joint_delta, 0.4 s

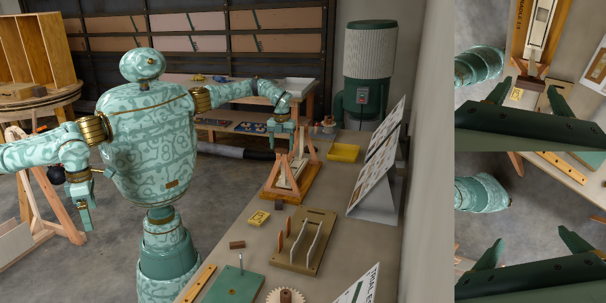R joints 110 82 -93 122 140 -123 18, 352 -384 306, 1 0 -100, 90 -43 1, 110. L joints 97 87 -91 118 128 -112 1, 352 430 252, 0 0 -100, 91 40 0, 73. Torso joints 406. Base. Camera 1302 -617 872, -72 57 -41, 64 76 -7

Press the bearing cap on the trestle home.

L509498511497525473515500 B500500500
